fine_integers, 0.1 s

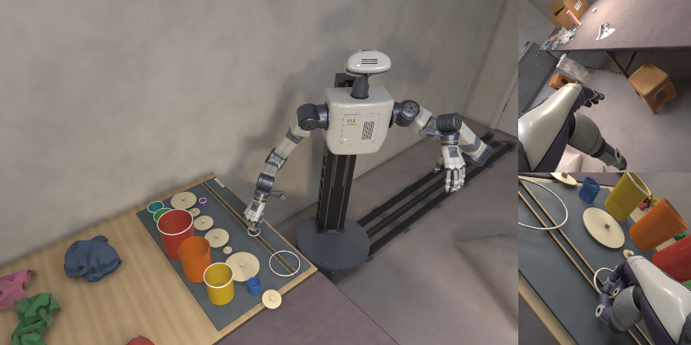R 368 -481 33, 0 -1 -100, 82 -57 0, 0, tips 18 38 106, 19 51 108, 6 43 69, -10 40 61, -21 40 55. L 441 250 342, 0 0 -100, -100 0 0, 96, tips 15 12 123, 21 -106 124, 4 -106 125, -13 -107 122, -28 -104 102. Base. Camera 1499 -494 1253, -78 2 -62, 4 100 -2
36788,-48145,3289,27811,14502,-55,0,1770,3764,10612,1915,5137,10786,644,4333,6870,-983,3998,6066,-2074,3985,5490,44091,25036,34165,22214,-22213,-5,9600,1504,1200,12308,2111,-10567,12423,400,-10620,12530,-1256,-10689,12155,-2816,-10437,10222,0,0,0

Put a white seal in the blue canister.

36785,-48147,3321,27810,14503,-39,0,1837,4208,10366,2002,4693,10524,642,4332,6617,-984,4045,5792,-2081,3958,5318,44047,25047,34183,22217,-22217,5,9600,1502,1197,12309,2112,-10565,12424,400,-10619,12530,-1256,-10691,12154,-2816,-10436,10223,-3,2,3
